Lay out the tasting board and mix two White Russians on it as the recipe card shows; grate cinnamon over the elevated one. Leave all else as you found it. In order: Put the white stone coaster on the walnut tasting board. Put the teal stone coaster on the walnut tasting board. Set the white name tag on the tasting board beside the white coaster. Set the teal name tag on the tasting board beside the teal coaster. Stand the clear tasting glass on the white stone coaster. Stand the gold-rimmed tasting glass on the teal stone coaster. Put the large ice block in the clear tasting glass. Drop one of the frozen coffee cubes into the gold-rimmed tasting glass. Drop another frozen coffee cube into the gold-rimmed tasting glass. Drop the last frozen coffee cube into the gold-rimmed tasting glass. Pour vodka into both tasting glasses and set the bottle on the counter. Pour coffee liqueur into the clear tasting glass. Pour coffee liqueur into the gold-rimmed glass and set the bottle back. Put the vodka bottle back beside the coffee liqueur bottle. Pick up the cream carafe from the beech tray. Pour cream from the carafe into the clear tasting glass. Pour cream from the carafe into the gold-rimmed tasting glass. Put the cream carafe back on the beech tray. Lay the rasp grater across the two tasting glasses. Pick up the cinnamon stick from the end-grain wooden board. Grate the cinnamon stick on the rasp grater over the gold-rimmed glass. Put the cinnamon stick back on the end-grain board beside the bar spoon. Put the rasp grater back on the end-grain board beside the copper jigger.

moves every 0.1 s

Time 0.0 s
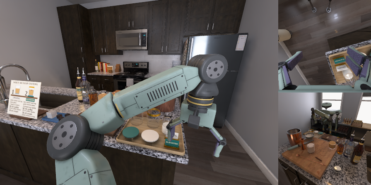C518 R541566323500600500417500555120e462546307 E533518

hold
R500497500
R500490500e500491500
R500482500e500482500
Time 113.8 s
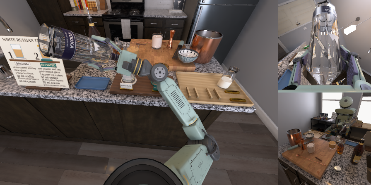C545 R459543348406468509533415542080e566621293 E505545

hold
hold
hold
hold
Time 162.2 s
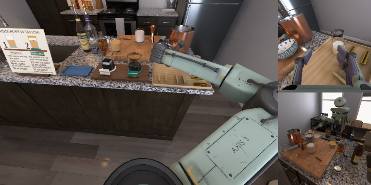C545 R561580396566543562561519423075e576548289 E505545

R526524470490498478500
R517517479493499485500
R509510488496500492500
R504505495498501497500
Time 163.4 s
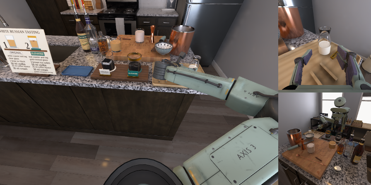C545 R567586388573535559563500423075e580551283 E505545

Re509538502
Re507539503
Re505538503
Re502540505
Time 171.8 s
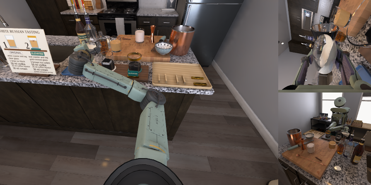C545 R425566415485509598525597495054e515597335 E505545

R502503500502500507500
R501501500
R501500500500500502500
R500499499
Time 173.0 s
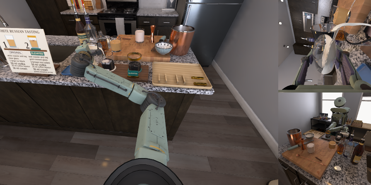C545 R426566415484506599517599497054e515601334 E505545

R500498500500500502500
R500498500
R500498500501500502500
hold
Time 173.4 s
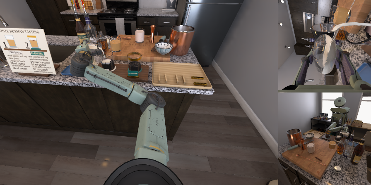C545 R426566415484505599514599498054e515601334 E505545

hold
R501499500500500501500
R501499500500500502500
hold
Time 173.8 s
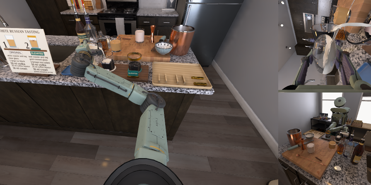C545 R426565415484504599512599498054e515602334 E505545

R500499499500500501500
hold
R500499500
hold
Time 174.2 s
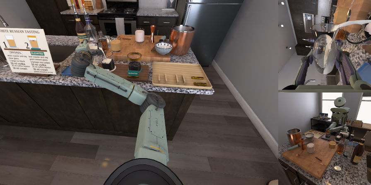C545 R426565415484504599511599498054e515602334 E505545

hold
hold
hold
R500499500500500501500
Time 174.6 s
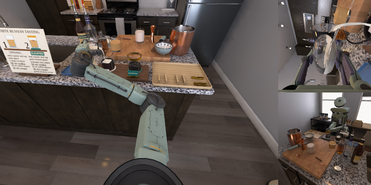C545 R426565415484504599511599498054e515602334 E505545

hold
R500499499501500501500
R500498499501500501500
R500498500500500502500
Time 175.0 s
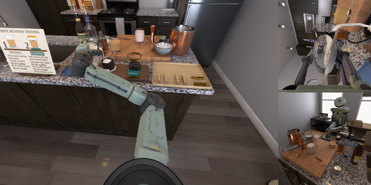C545 R426565415484503599509600498054e515602334 E505545

hold
R500499500500500501500
R500499499501500501500
hold
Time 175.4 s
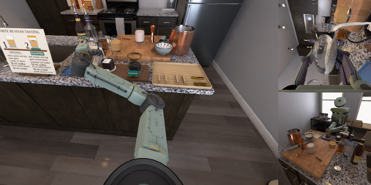C545 R426564415484503599508600498054e514603333 E505545

R500499500
R500499500499500497500
R500499500498500492500
R500498500497500486500
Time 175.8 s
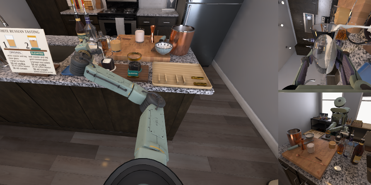C545 R426564415484504599512599498054e515601334 E505545

R499498500497500482500
R500495500497500482500
R502493500496500483500
R503492499496500483500e502472504
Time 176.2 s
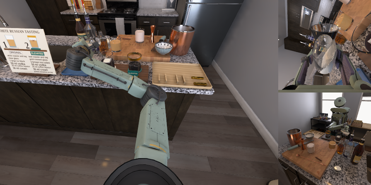C545 R426563415486513598537593493054e515592336 E505545

R503492499497500484500
R503494499498500487500
R503496500498500492500
R502497500499500496500
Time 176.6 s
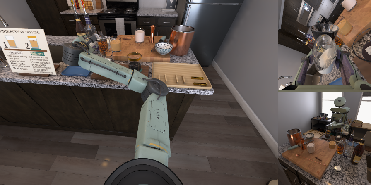C545 R427561415489519598554583490054e516584337 E505545

hold
hold
hold
hold
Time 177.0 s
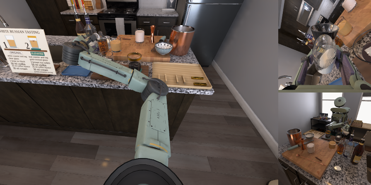C545 R427560415489519598555583490054e516583337 E505545

hold
hold
hold
hold
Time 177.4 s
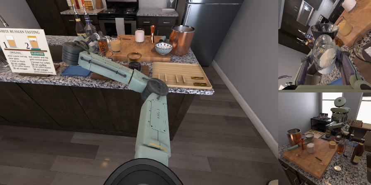C545 R427560415489519598555583490054e516583337 E505545

hold
hold
R509499501500502500500
R519499502500505501500
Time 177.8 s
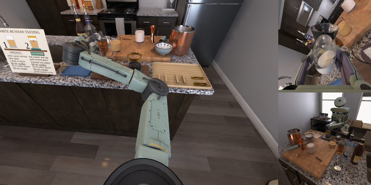C545 R430560415491519598554583489054e516583337 E505545

R533499504500508502500
R542499505501510503500
R547498505501511503500
R550499505501512503500
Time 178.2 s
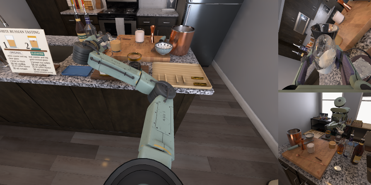C545 R444560417502518598550585483054e523585335 E505545

R549499506502513505500e520504494
R546501506504512508500e520506493
R544503506506511512500e517516492
R537505504508509514500e515522491
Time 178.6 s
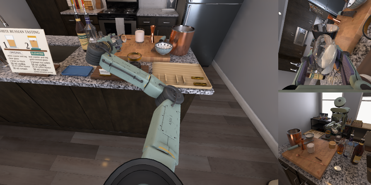C545 R466560420518513597534592481054e531589332 E505545

R523505502508506514500
R512504500508503513500
R505504499507501513500
R503504498507500511500
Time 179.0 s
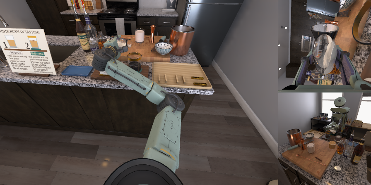C545 R471562420520506598514599491054e534598329 E505545

R503503498506500508500
R502502499504500506500
R501500500502500504500
R500499500501500502500
